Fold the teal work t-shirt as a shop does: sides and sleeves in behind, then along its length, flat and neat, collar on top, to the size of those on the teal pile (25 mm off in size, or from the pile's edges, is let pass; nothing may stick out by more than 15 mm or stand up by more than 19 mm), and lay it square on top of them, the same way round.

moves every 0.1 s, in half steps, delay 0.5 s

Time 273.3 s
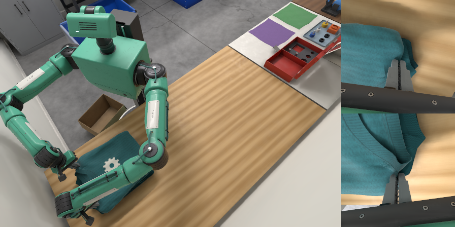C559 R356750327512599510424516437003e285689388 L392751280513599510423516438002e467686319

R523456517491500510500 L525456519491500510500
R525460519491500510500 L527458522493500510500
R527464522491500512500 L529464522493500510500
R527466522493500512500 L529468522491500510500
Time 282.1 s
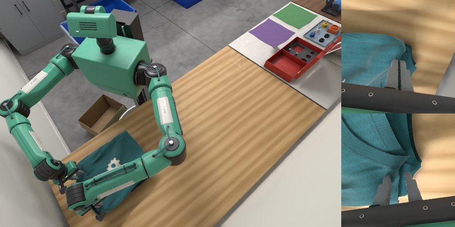C559 R362751315516598513424520438028e295692381 L402736279499600499422499437002e485680321

hold
hold
R500494500500500500504
R502490496
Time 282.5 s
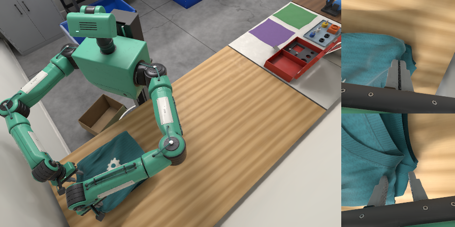C559 R360751314516598513424520438038e294691381 L402736279499600499422499437002e485680321

R502488492
R505488488
R507492484
R509496480
R509502482
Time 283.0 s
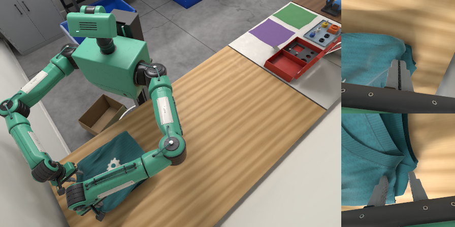C559 R360750314516598513424520438041e295691381 L402736279499600499422499437002e485680321

R507506488
R502508494
R500506498
R500504500
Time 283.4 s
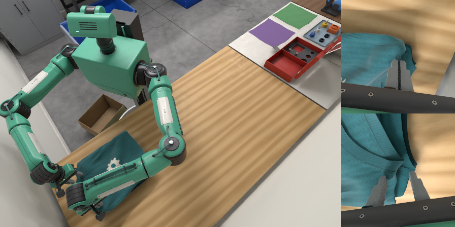C559 R362748311516598513424521438042e298690379 L402736279499600499422499437002e485680321

hold
hold
hold
R502498506500500500494
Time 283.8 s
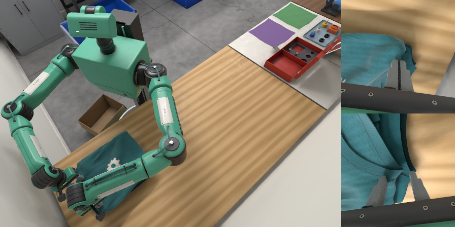C559 R363750308516598513424521438042e301691377 L402736279499600499422499437002e485680321

R504496506
R504496506500500500492
R506496506500500500492
R506498508500500500492
R504496508500500500492
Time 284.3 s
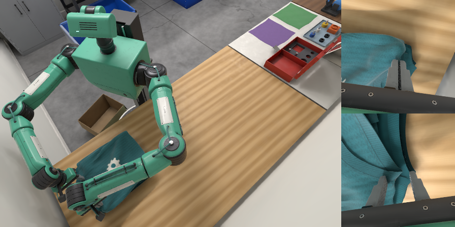C559 R363751307516598513424521438042e301691377 L402736279499600499422499437002e485680321

R504496506498500500494
R504496506498500498492
R504498506
R504498508500500500495
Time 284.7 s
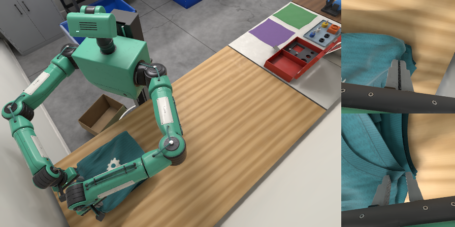C559 R364750308516598513424521438028e301691377 L402736279499600499422499437002e485680321

R506496508
R508496508500500500497
hold
hold
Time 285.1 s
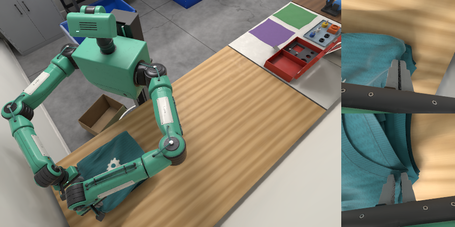C559 R365750309516598513424520438012e301691377 L402736279499600499422499437002e485680321

hold
hold
hold
hold
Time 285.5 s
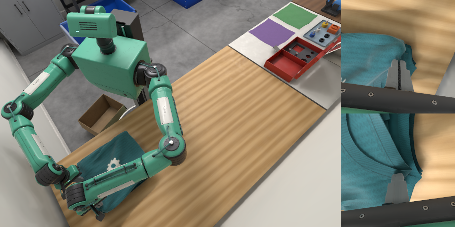C559 R367750310516598513424520438000e301691377 L402736279499600499422499437002e485680321

R498496502500500500516
R494494500
R490492495500500500522
R486494493
R486496491500500500513
R488500493
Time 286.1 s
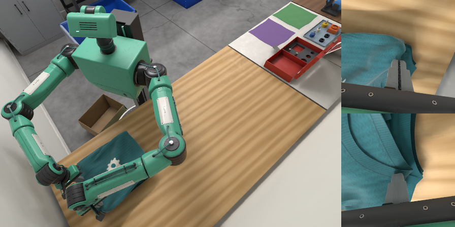C559 R367750310516598513424521438000e301691377 L402736279499600499422499437002e485680321

R490504495
R494508500
R498510502
R500510502
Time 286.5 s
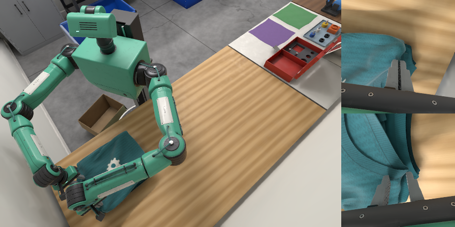C559 R365749309516598513424521438040e301691377 L402736279499600499422499437002e485680321

R500508502
hold
hold
hold
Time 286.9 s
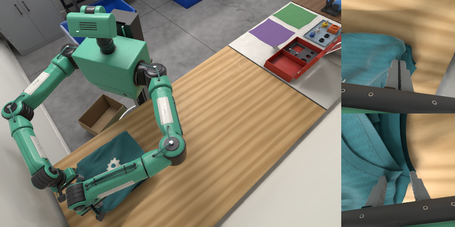C559 R363750308516598513424521438043e301691377 L402736279499600499422499437002e485680321

hold
R498500502
R498504502
R500506504
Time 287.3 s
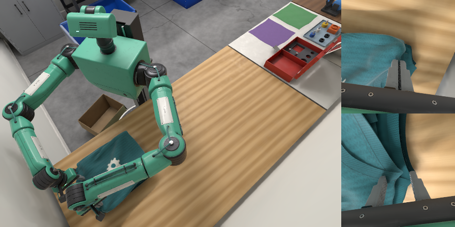C559 R363752307516598513424521438043e301692377 L402736279499600499422499437002e485680321

R500498504
hold
hold
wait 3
R498498502498500502500
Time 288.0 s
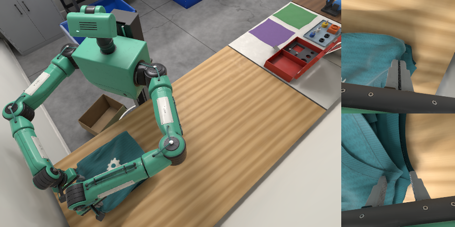C559 R363752307516598513424521438043e301692377 L402736279499600499422499437002e485680321

R498500502496500506500
R496500502494500506500
R498500502494500506500
R496500502496500506500
R498500502496500506500
hold
R498498504
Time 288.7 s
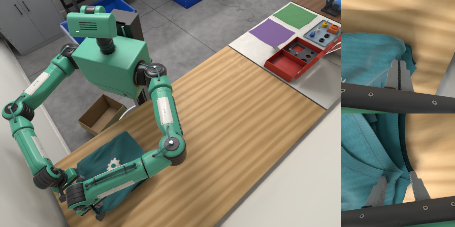C559 R363752307514598512424518438043e301692377 L402736279499600499422499437002e485680321

hold
hold
hold
hold
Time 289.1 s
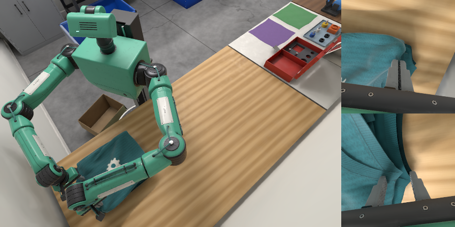C559 R363752307510599508423513437043e301691377 L402736279499600499422499437002e485680321

R500500502
R500502502
hold
R500504504500500500493
R502502504
R504502506500500500494
R506502508
R506502508500500500492
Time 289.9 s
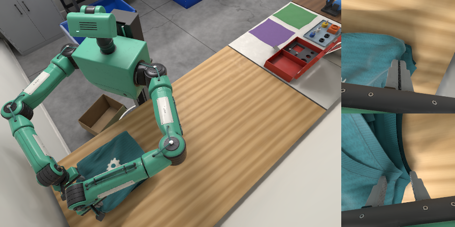C559 R363752307510599508423512437043e301691377 L402736279499600499422499437002e485680321

R506500508
R506500508500500500492
R506502508
R506502508500500500495
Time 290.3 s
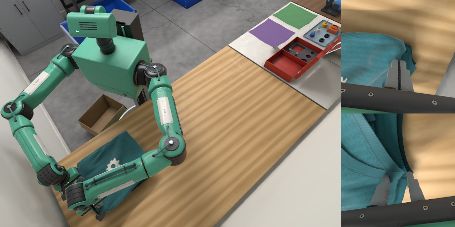C559 R363753308509599508423512438031e301691377 L402736279499600499422499437002e485680321

R506502508
R506502508500500500496
R508502508
R508502508498500500497
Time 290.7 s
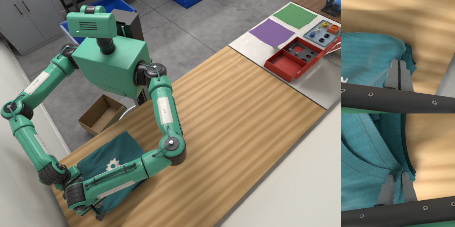C559 R364753309509599508423512438015e301691377 L402736279499600499422499437002e485680321

R508502508
hold
hold
hold
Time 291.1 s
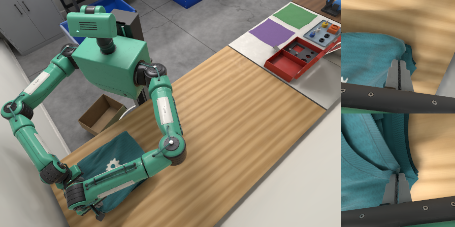C559 R365752310509599508423512438004e301691377 L402736279499600499422499437002e485680321

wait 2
R500494506 L502496504
R502486508500500502500 L502492506
R501476512498500504500 L504488508
R501466514498498504500 L505486510
R501460516496498506500 L507484514
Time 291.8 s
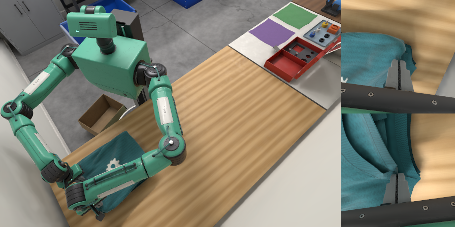C559 R366752310509599507423512438002e301690377 L402736279499600499422499437002e485680321

R505456518496500508500 L507484514
R507454522496500508500 L509482515498500502500
R509454523494500508500 L507480514496500506500
R511456525493500510500 L507478514496500506500
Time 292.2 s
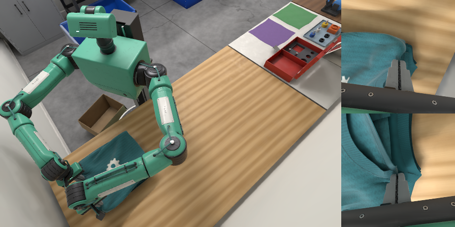C559 R367749312508600506423510437002e300689377 L402735280499600499422499437002e486679321

R512456527493500510500 L509478515496500506500
R514460527494500508500 L509480515496500506500
R516462527492500508500 L511480517494500506500
R518468529491500510500 L511482517494500508500
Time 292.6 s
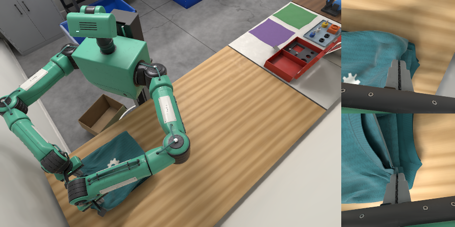C559 R368740315502600503423504437002e299682378 L404732282498600498422497437002e489678322

R518472531493500510500 L515484519494500508500
R520478531493500510500 L519486521494500508500
R522480531491500510500 L521486521494500508500
R526482534491500510500 L525486523494500508500e541496518
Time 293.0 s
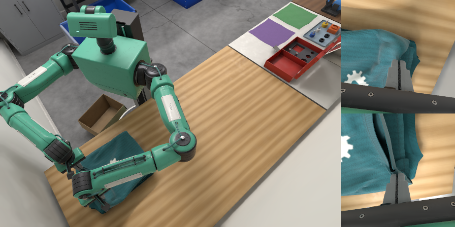C559 R371731320496600497423495437002e299675379 L406728285493600495423492437002e494677324

R526482536493500510500 L526488528494500508500
R526486534494500508500 L526490528494500508500
R522490529494500508500 L525492523496500506500
R517494523496500506500 L519494517498500504500
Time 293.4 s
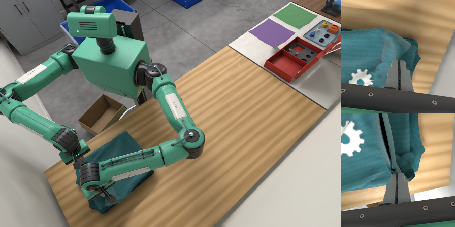C559 R375726326489599491423486437002e301669379 L410725289488599490423484438002e502677327

R511496517498500504500 L511494513498500504500
R505498510 L504496508
hold
L500498504
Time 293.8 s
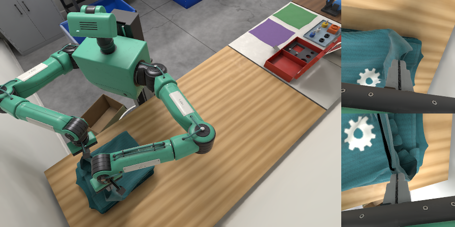C559 R381723333482597486425477438002e306664378 L416723294482597485424477439002e512677331

hold
hold
hold
R506496508 L506496506498500500500
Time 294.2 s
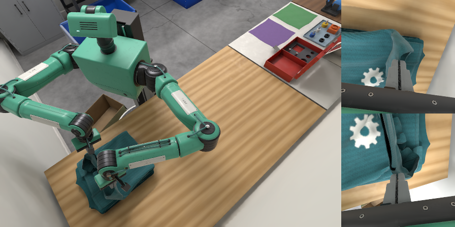C559 R384722336480597484425474439002e308663377 L418722296480597484425474439002e516678334

R511494515498500502500 L511496513
R519492521 L521494519498500502500
R527492526498500502500 L529492526498500504500
R532492530496502504500 L534492530496500504500
R536492534 L536492532496500504500
R538492534498500504500 L538494534
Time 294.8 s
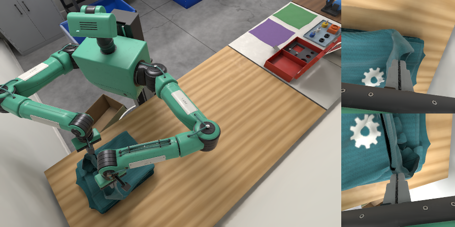C559 R384722336480597484425475439002e309663377 L418722296480597484425474439002e517678334

R538494534498500504500 L540496534498500502500
R538498536496500504500 L540496534496500502500
R538500536 L540498536498500502500
R538498536498500502500 L538498536498500502500
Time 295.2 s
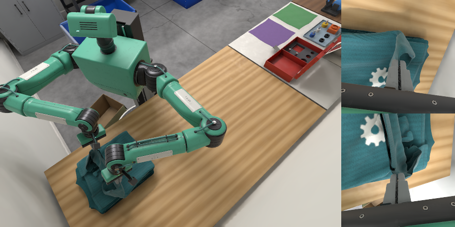C559 R390721341478596482425472440002e313660376 L424721301478596482426471440002e524679339

R538498534 L538498534498500502500
R534500532498500502500 L534500530498500502500
R528500528 L530500528
R521500521 L523500521500500502500
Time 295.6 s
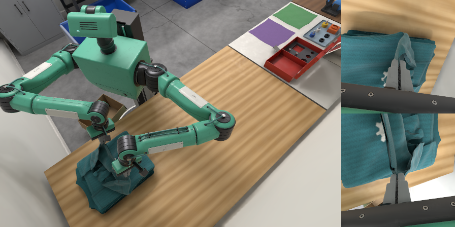C559 R399720348475595480426468440002e321658374 L433720308476595480426468440002e533681346

R513500515 L515500515
R506500508500500502500 L506498508
hold
hold
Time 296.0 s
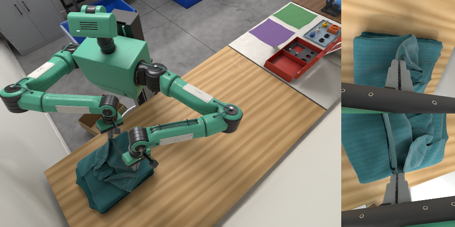C559 R407720354474594479427467441002e329657372 L441721315474594478427466441002e542683355

R500498504 L500498502498500500500
hold
hold
hold
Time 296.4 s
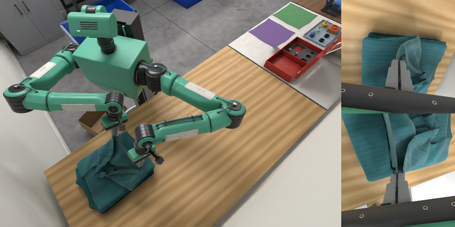C559 R411720357473594479427466441002e333656372 L445721318473594478427466441002e546684360

hold
R496500502 L496498502
R494498502500502500500 L494498502 B499500502
R492498502 L490498499 B499501503
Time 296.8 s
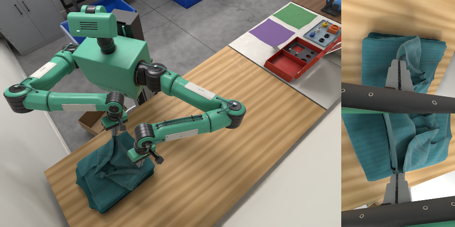C559 R411720357473594479427466441002e334656372 L445721318473594478427465441002e546684360

R490498501498502500500 L486496497500502500500 B498501505
R486498499498502500500 L482496495e491492485 B498501506
R482498499500504500500e486494505 L480498495500504500500e487490483 B497501508
R480498499 L476498495498504500500 B496502509
R478498497500504500500 L472498492498504500500 B496502510
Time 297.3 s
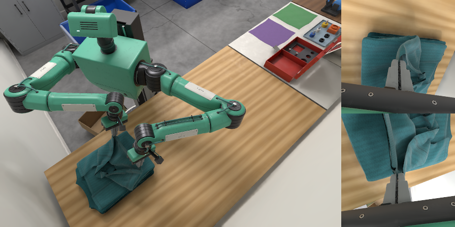C559 R410720357473594479427466441002e333656372 L445721318473594478427466441002e546684360

R476498497500506500500 L470498492500504500500 B496502511
R472498496500506500500 L467498490500504500500 B495503512
R470500496500504500500 L463496488498506500500 B494503513
R470498496500506502500 L461496490498506500500 B494503515
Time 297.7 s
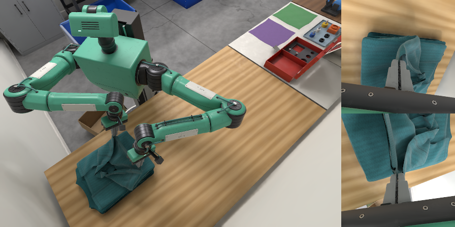C559 R410720357473594478427466441002e333656371 L445721317473594478427466441002e546683360

R466498496500506502500 L457498487500506500500 B494503516
R462498494500506500500 L455498485500506500500 B493503517
R460498492500508500500 L453498485500508502500 B492503518
R460498494500508500500 L449496485498508502500 B492504519
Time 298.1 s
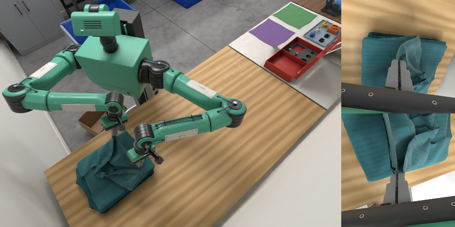C559 R410720357474594479426466441002e333655371 L445721317474594478427466441002e546681360

R460498496500508500500 L449496485498508500500e460490462 B492504520
R456498491500508500500 L445498483500508500500e456490459 B492504521
R454498491500508502500 L443498481500508500500e454492459 B492504522
R452498491500510502500 L441498481498508500500 B491504522
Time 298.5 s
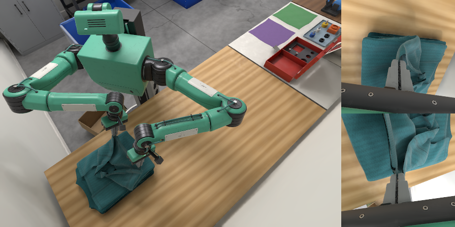C559 R410720357473594479427466441002e333656371 L445721317474594478427466441002e545680360

R452498491498510500500 L439496480498508500500 B491504523
R450498493498510500500 L439496480500508500500 B491505523
R450498491500510500500 L437496480500510500500 B490505524
R451498489500510500500 L437498478498510500500 B490505524
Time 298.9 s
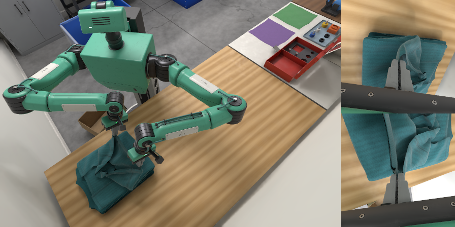C559 R411720358474594479427466441002e333656370 L445721318473594478427466441002e546678362

R448498491500510500500 L435498480498510502500e442492461 B490504524
R446498491500510500500 L433498480500510502500e440492460 B490505525
R446498491500510500500 L431498478500510500500 B490505525
R448498491500510502500 L435498478498510500500 B490505525
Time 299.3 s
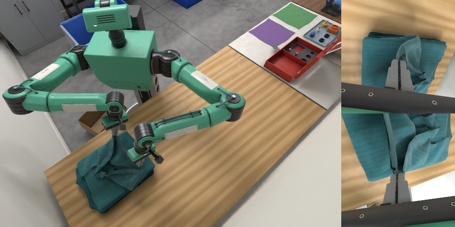C559 R411720358473594478427465441002e334656370 L445721318474594478427466441002e545677365

R449498489500510502500 L435498478498508500500 B490504525
R449498489500510500500 L433496478498508500500 B490505525
R449498489500510500500 L433496480500510500500 B490505525
R448498491500508500500 L437498480500510502500 B490505524
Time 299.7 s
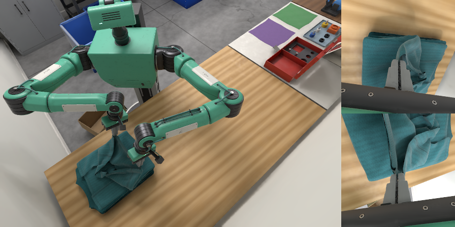C559 R411720358473594479427466441002e334657370 L445721318473594478427466441002e543676370

R450498491500508500500 L439498478498510502500e444500471 B490504524
R450498491500510500500 L437498478498510500500e440496470 B491504524
R450498491500510502500 L437498480498508500500e440502470 B491504524
R453498489498510502500 L441498481500508500500e441504473 B491505522
